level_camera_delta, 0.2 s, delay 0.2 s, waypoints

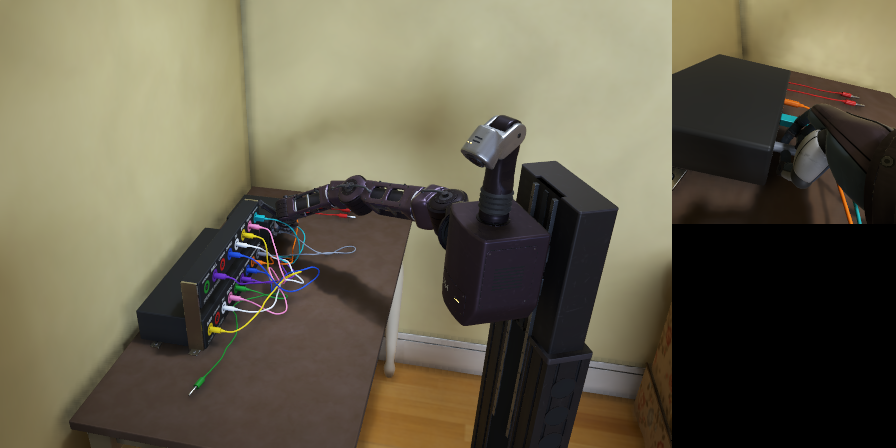R -183 1019 1790, -45 87 20, 40 0 91, 0, tips 9 31 90, 15 48 93, 5 38 53, -8 36 47, -19 35 43. Base. Camera 1054, 1 48 88, 100 -1 0

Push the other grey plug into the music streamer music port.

R494498500500497500500t510524481i507476477m500500500r500500500l501500499 B500500500
